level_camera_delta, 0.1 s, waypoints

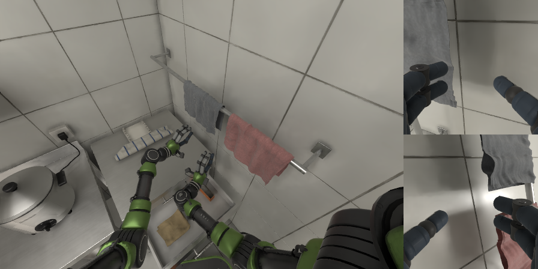R 38 666 457, 41 -61 68, -41 -79 -46, 50, tips 0 -34 145, 12 33 146, -12 33 147. L -67 629 584, 69 -33 64, 18 94 28, 50, tips 0 34 145, 12 -33 147, -12 -33 146. Base. Head -8 48. Camera 1140, 0 75 67, 100 0 0

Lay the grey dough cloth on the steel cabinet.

R497481511509506489500t500500500i500499500m500500500 L495479517506495478501t500500500i500500500m500501500 B499499500 E499500
